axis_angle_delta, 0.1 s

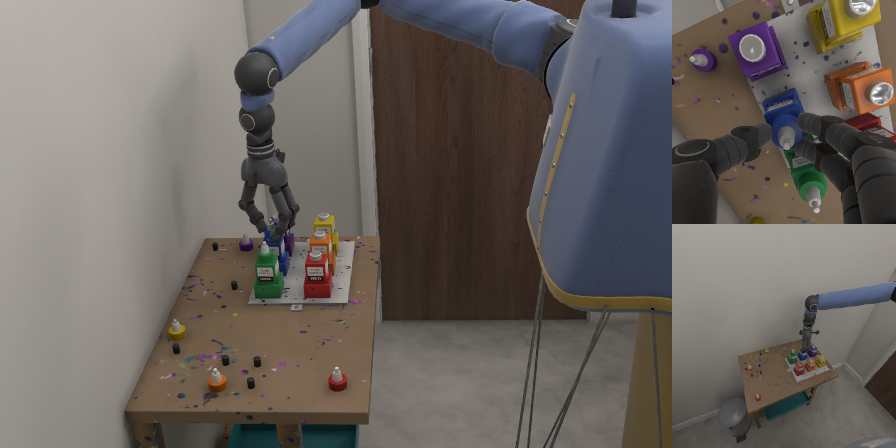R 727 -241 124, 0 0 -100, -90 43 0, 23, tips 0 -23 175, 15 23 177, -15 22 177. Base. Camera 412 1325 946, 9 -88 -46, -100 -7 -6

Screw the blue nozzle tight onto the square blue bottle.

position: -0.1 -0.2 -0.5; rotation: 0.00 0.00 -1.00 25.8; gripper: 0.9; thumb: 0.0 1.3 -0.5; index: 0.0 -1.0 -0.3; middle: 0.0 -1.0 -0.3
base: 0.0 0.0 0.0
